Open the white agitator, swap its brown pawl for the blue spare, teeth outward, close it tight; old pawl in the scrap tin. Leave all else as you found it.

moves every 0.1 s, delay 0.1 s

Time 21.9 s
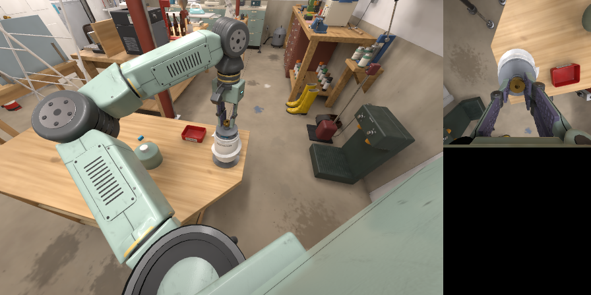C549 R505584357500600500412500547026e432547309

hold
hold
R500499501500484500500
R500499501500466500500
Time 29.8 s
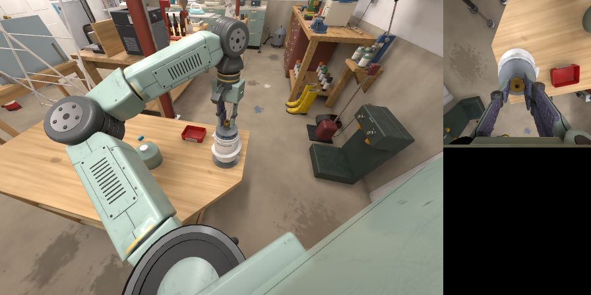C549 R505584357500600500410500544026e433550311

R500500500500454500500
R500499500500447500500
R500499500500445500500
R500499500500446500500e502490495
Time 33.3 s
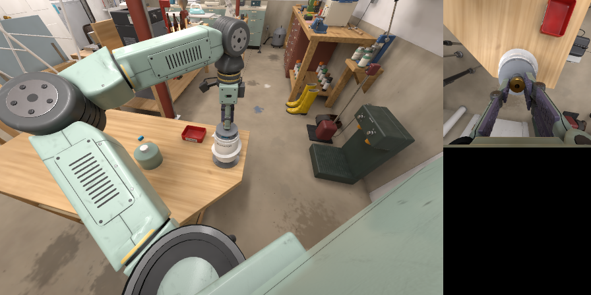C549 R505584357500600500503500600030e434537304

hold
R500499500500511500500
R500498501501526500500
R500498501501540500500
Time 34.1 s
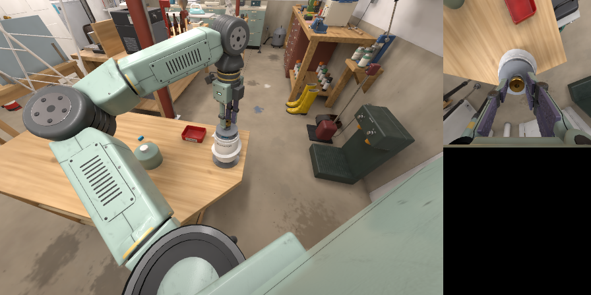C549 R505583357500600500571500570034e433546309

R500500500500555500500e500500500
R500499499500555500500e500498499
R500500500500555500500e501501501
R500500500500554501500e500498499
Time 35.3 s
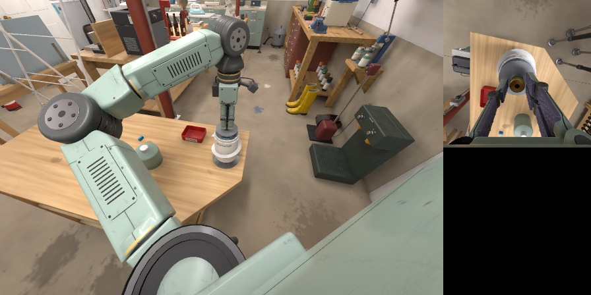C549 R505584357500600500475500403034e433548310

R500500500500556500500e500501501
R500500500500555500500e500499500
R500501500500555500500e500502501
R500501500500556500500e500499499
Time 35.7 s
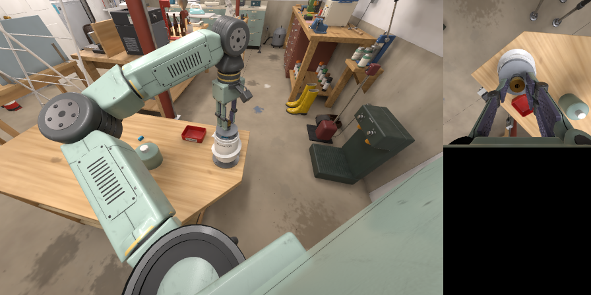C549 R505584357500600500417500444034e433548310

R500500500500555500500e500501500
R500500500500551500500e500496498
R500500500500545500500
R500500500501530500500
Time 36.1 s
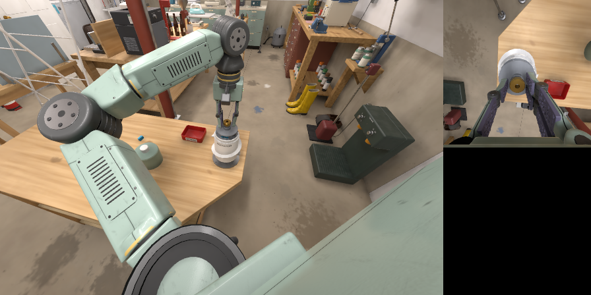C549 R505584357500600500402500521034e433548309

R500500501500513500500
R500500500
R500500500500500500488
hold
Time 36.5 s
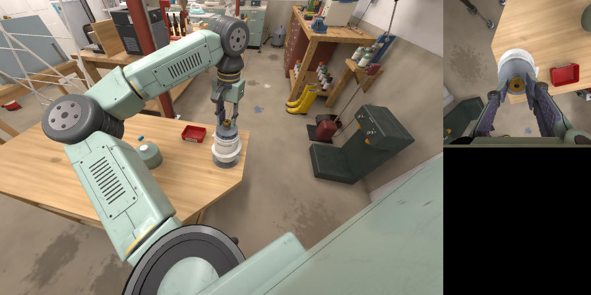C549 R505584357500600500412500547034e433550310

R500500500
hold
hold
hold
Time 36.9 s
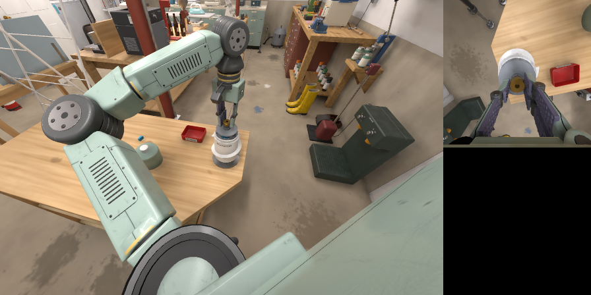C549 R505584357500600500412500547026e433550310

hold
R500500500500490500500
R500500500500474500500
R500500500500460500500
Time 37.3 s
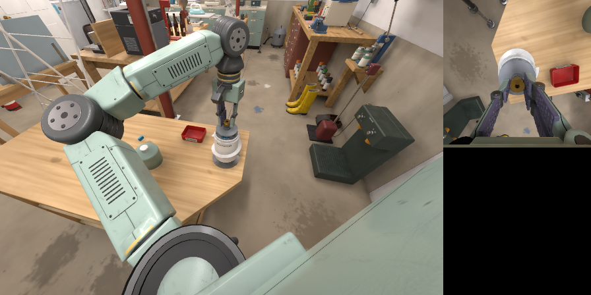C549 R505584357500600500409500542026e433549310

R500500500500451500500e501478489
R500500500500447500500
R500499500500445500500e502484492
R500499500500445500500e501493497
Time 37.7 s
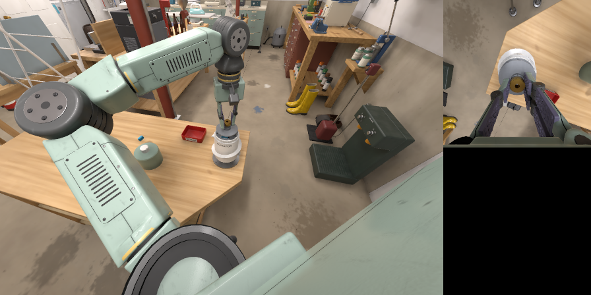C549 R505584357500600500404500474026e433541306

R500499500500445500500e500502501
R500499500500444500500e501498499
R500499500500445500500e500500500
R501499500500446500500e500499500
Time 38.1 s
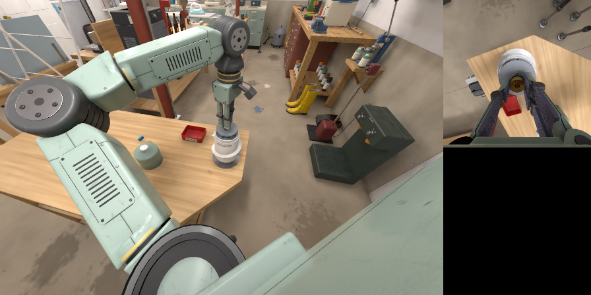C549 R505584357500600500455500411026e433539305

R501499500500445500500e500501501
R501499500500443499500e500502501
R501499500500445499500e500499499
R501498500500446500500e500498499
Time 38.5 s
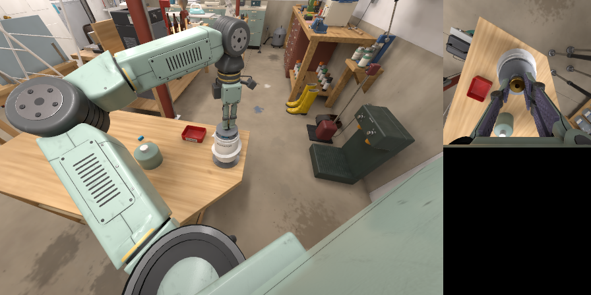C549 R505584357500600500536500407026e433540305

R501498501500445500500e501497499
R501498501500444500500e500501501
R501498501501445500500e500500500
R501498501501445500500e499501500
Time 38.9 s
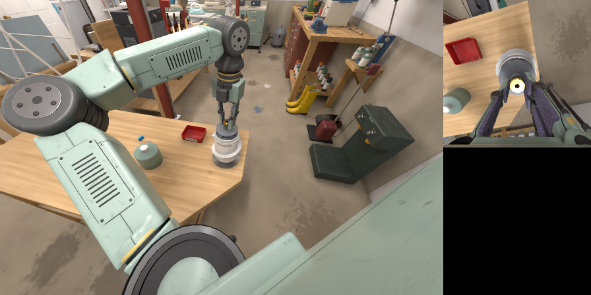C549 R505584357500600499593500463026e433539305

R501498501501445500500e500502501
R500498501501445500500e500499500
R500498501501445500500e500498499
R500498501500444500500e501496498
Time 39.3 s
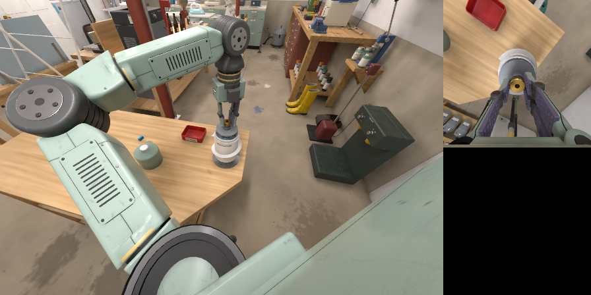C549 R505584357500600500585500553026e433540305

R500497501500445500500e501500500
R500497501501449500500e501497499
R500497501501455500500
R500497501500469500500
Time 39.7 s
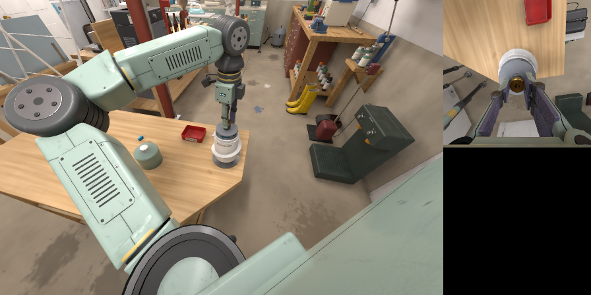C549 R505584357500600500531500595026e433539305

R500497501500487500500
hold
hold
R500500500500500500500
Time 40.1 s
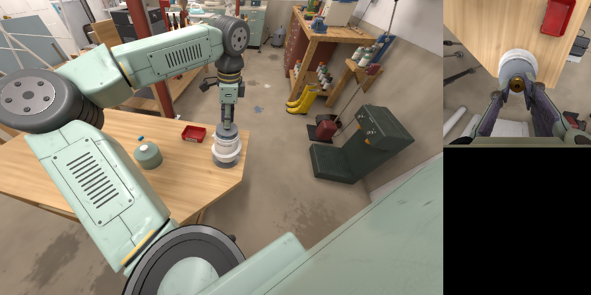C549 R505584357500600500503500600026e434536303

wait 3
R500500500500500500510
R500500500500500500508
hold
hold
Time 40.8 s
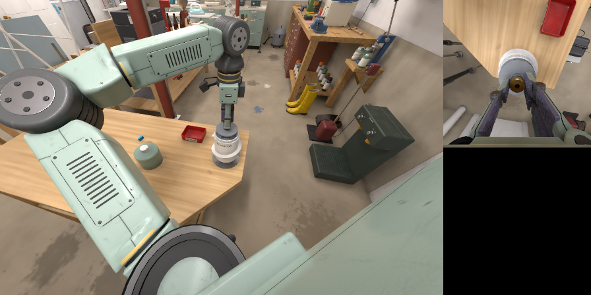C549 R505584357500600500503500600031e434536303

R500500500500502500500
R500499500501516500500
R500498501501531500500
R500499501500543500500
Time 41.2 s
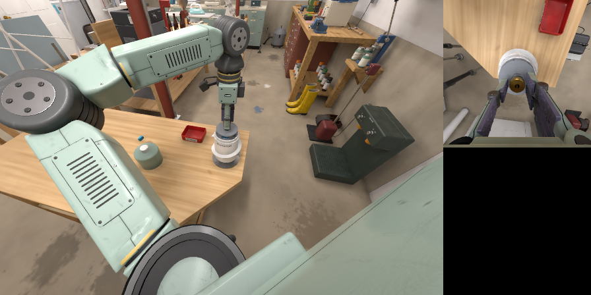C549 R505583357500600500513500599034e434537304

R500500500500551501500e498522512
R499500500500555501500
R500500500500554500500
R500500500500555500500e500509505
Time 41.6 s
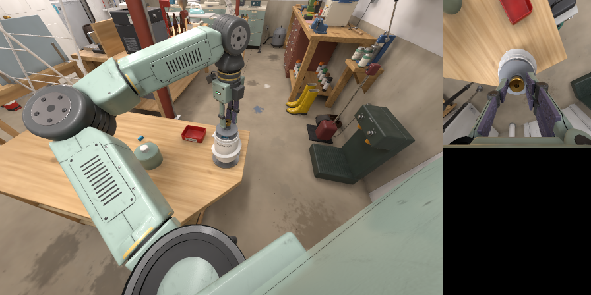C549 R505583357500600500576500566034e433545308

R500501500500556500500e501502502
R500500500500556501500e500496498
R500500500500556500500e500500500
R499500500500555500500e500499499
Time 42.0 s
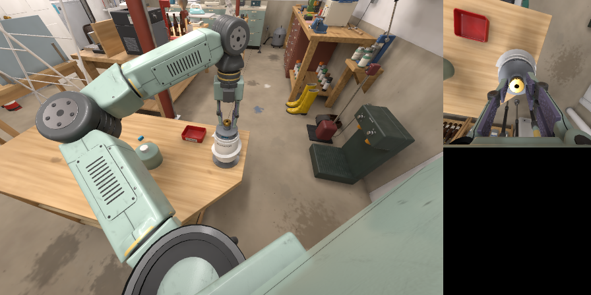C549 R505583357500600500597500477034e433547309

R499501500500554500500e500502501
R500500500500556500500e500499500
R501500500500555500500e500501501
R500500500500555500500e500499499
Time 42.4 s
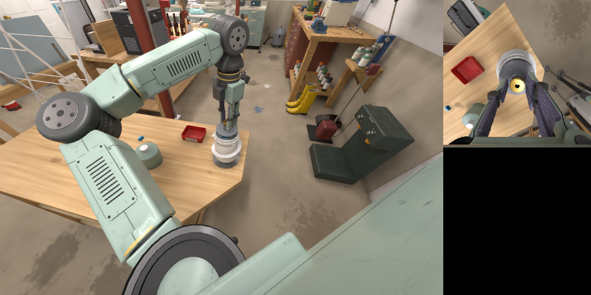C549 R505583357500600500558500419034e433548309

R500501500500554500500e500502501
R500500500500555500500e500498499
R500500500500555500500e500502501
R500500500501554500500e499500499
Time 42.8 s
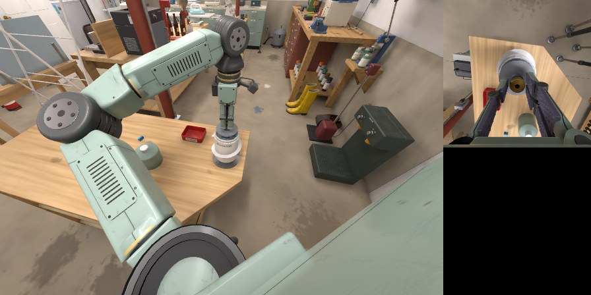C549 R505583357500600500468500405034e433548310

R500501500500555500500e500500500
R500500500500555501500e500498499
R500500500500555500500e500502501
R500500500500556500500e500498499
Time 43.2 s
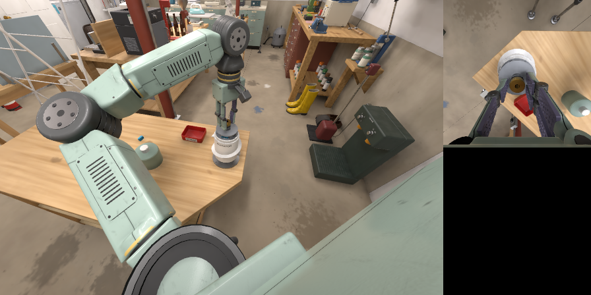C549 R505584357500600500414500449034e433547310

R500501500500555500500e500502501
R500500500500548500500e500498499
R500500500500540500500
R500500500500524500500
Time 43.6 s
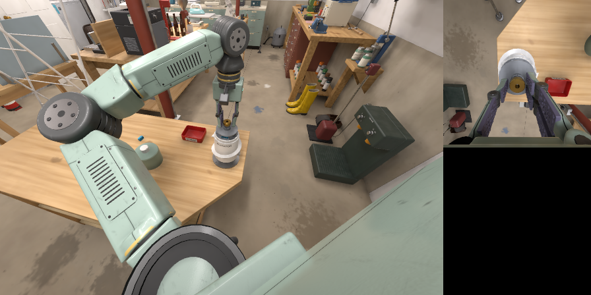C549 R505584357500600500404500527034e433548309

R500500500500509500500
R500500500
R500500500500500500488
hold
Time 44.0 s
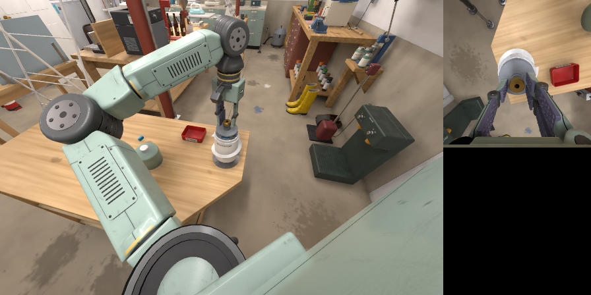C549 R505584357500600500412500547034e433549310

hold
hold
hold
hold
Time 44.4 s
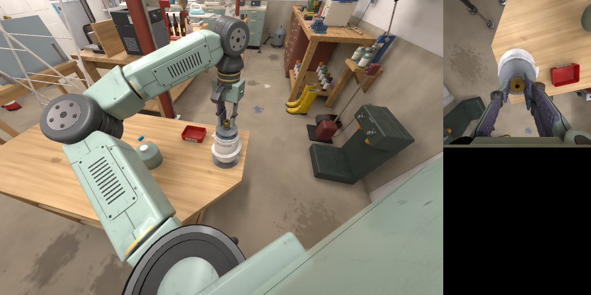C549 R505584357500600500412500547026e433549310

R500500500500498500500
R500500500500485500500e500490495
R500500500500469500500
R499499500500457500500
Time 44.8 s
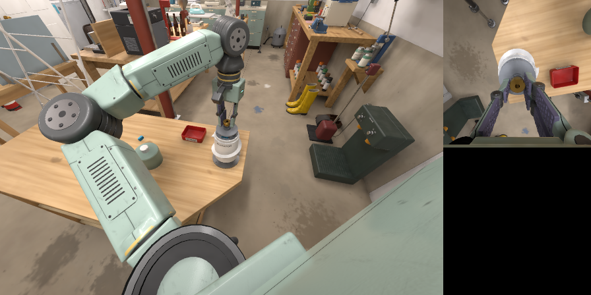C549 R505584357500600500408500539026e433547309

R499499500500449500500
R500499500500445500500
R500499500500445500500e502491496
R500499500500445500500e501500501
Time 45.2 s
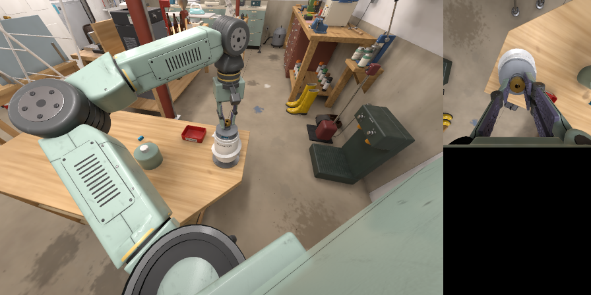C549 R505584357500600500409500459026e433539305

R500499500500444500500e500500500
R500499500500444500500e500502502
R500499500500444500500e501497499
R500499500500444500500e500500500
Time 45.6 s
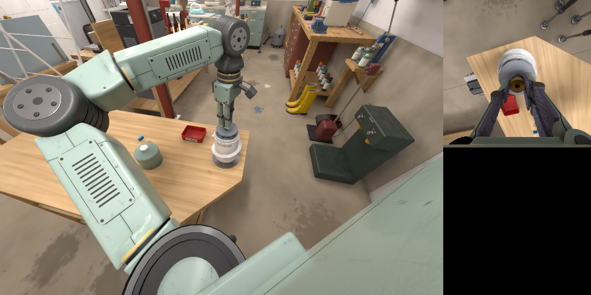C549 R505584357500600500459500409026e433540305

R501498500500444500500e501499500
R501498500500445500500e500500500
R501498500500444499500e500501501
R501498500500445499500e500500500
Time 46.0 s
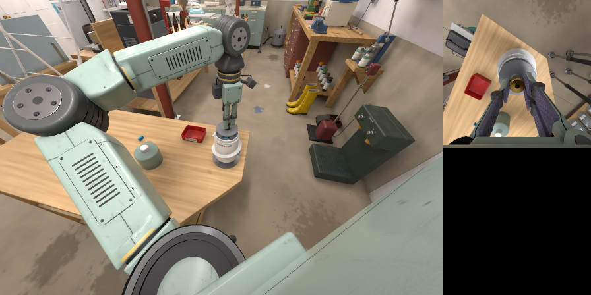C549 R505584357500600500541500409026e433539305

R501498501500445500500e501498499
R501498501500444500500e500497498
R501498501501445500500e500501501
R501498501501445500500e500499500
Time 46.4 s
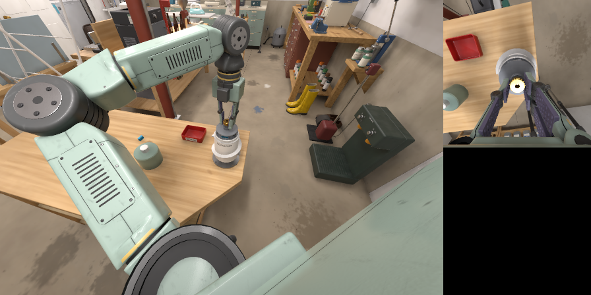C549 R505584357500600499598500479026e433539305

R501498501501445500500e500500500
R500498501501444500500e500501501
R500497501501444500500e500500500
R500497501500445500500e501497499
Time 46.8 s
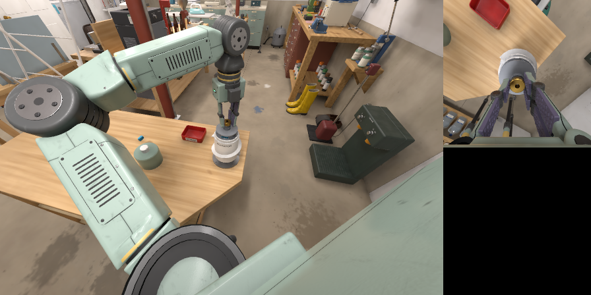C549 R505584357500600500581500558026e433540305

R500497501500445500500e501496498
R500497501501451500500e501495498
R500497501501460500500e500501501
R500497501501475500500
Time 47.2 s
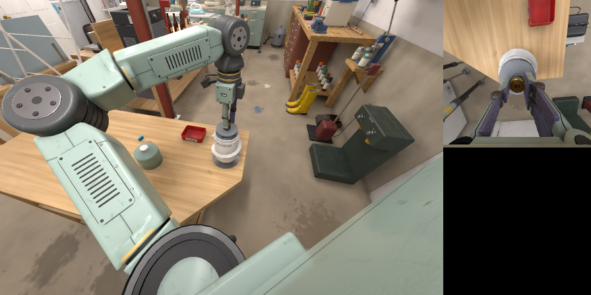C549 R505584357500600500526500597026e433539305

R500497501500491500500
R500497501500498500500
hold
R500500500
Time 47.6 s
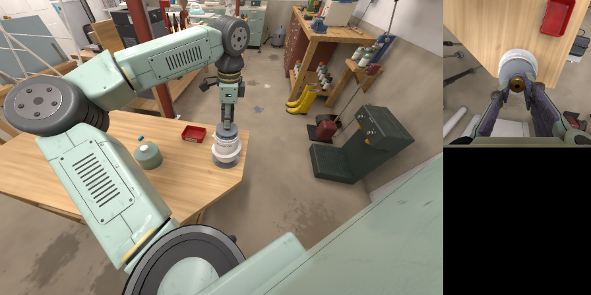C549 R505584357500600499503501600026e433539305

hold
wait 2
R500500500500500500510
R500500500500500500508
hold
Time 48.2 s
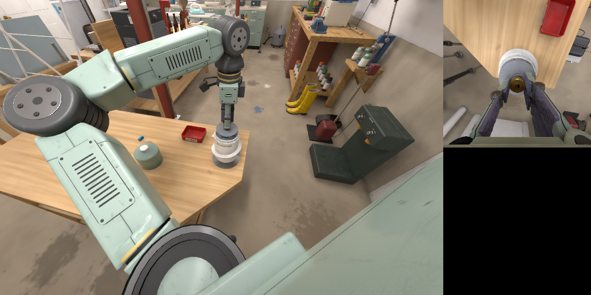C549 R505584357500600500503500600027e433539305

hold
R500500500500501500500
R500499500500512500500
R500498501501528500500
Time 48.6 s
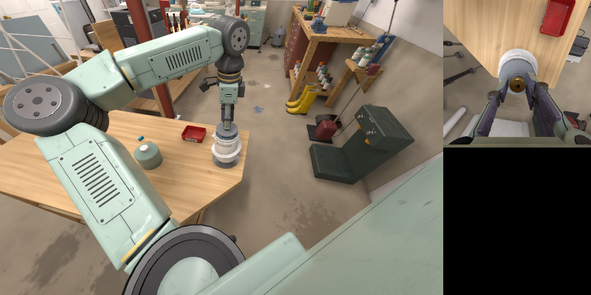C549 R505584357500600500506500600034e433540305

R500498501501541500500
R500500501500550500500e499521511
R500500500500554500500
R500500500500554501500e500508504
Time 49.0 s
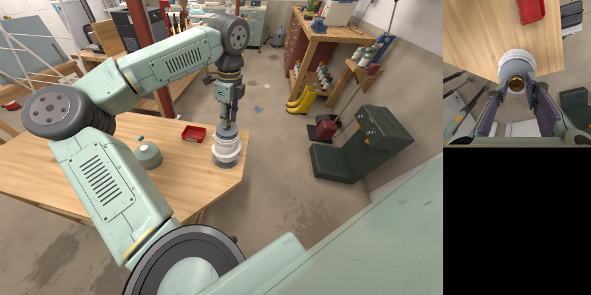C549 R505583357500600500565500576034e433547309

R500500500500555501500e500503502
R500500500500555500500e500499500
R500501500500556500500e500498499
R500501500500556500500e500496498
